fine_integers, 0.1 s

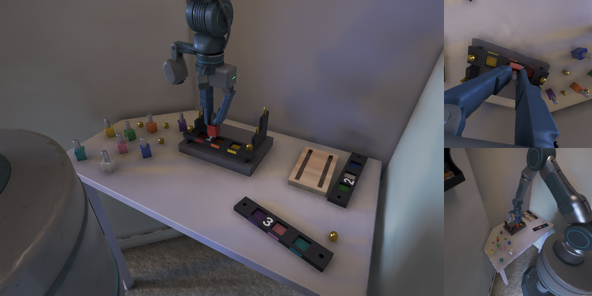R 541 -70 129, 0 3 -100, 4 100 3, 14. Camera 7 -354 475, 73 35 -59, 42 -91 -1
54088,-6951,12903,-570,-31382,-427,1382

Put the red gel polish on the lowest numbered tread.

55374,-3403,12266,-1126,-31357,-638,879
